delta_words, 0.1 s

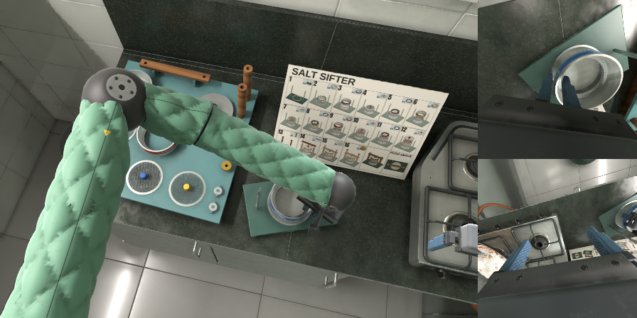R 465 784 109, 0 100 0, -97 0 24, 110. L 200 1005 255, -8 99 5, -80 -10 59, 20. Camera 1088, 0 93 38, 100 0 0

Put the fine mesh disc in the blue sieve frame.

R right 0 L up 6
